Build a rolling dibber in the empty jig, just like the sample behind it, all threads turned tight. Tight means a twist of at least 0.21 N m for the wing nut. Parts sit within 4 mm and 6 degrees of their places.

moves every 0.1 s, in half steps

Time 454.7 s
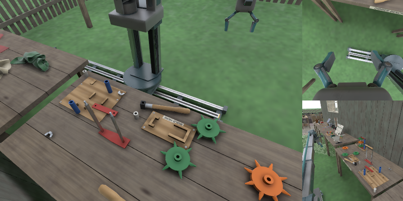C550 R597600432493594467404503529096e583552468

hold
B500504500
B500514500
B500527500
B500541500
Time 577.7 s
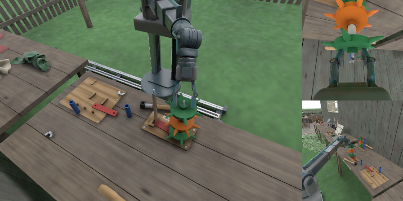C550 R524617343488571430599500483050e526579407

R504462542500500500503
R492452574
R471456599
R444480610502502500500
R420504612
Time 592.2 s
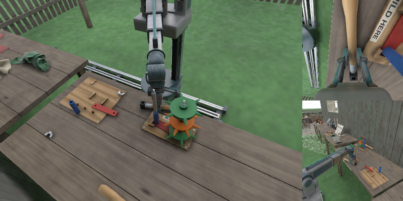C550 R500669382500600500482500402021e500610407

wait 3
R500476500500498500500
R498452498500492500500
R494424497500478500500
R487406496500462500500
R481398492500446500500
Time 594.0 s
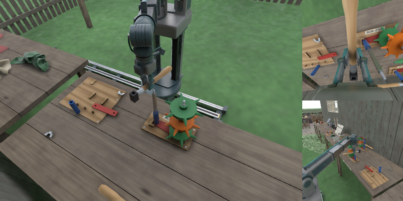C550 R490622377500600501577500437021e491570401

R474424485502424500500
R476430485502424500500
R476438485502422500500
R478444485500422500500
R478450485500422500500
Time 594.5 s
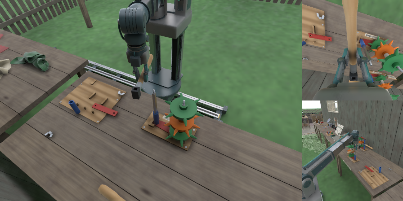C550 R485609374500600502598501483021e487558398

R482456486500424500500
R484460486500424500500
R486466488502424502500
R486468488502422502500
R487472490502422502500
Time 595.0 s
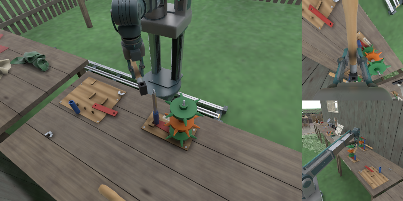C550 R482602372499600502594501533021e485551395

R488474489500422500500
R488480489500424500500
R490488489500424500500
R490504489500430502500
R491522491500438502500
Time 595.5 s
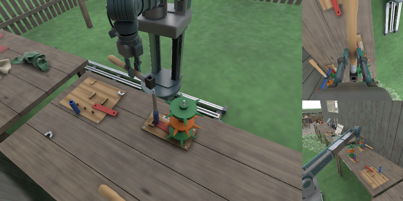C550 R479599370498600501567501575021e483548393

R493534495500456500500
R498536498502474500500
R500526500
hold
hold
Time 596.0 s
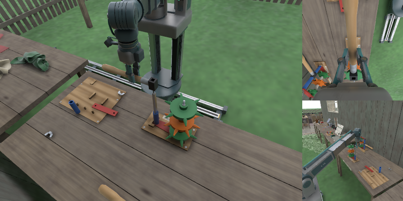C550 R479604369497600501551500586021e483553392

hold
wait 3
R500502500
R500508500
R500518498
R500526500
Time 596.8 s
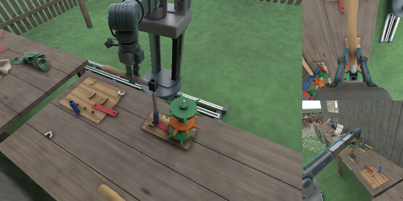C550 R479605369497600501551500586021e483554392

R500530500
R500530500
R500526500
R500522500
R500516500
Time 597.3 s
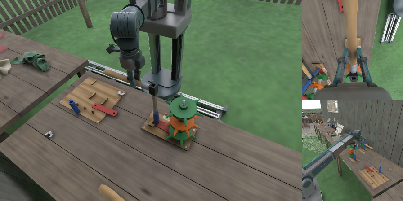C550 R479611369497600501551500586021e483559392

hold
hold
hold
hold
R500510500
R500522500
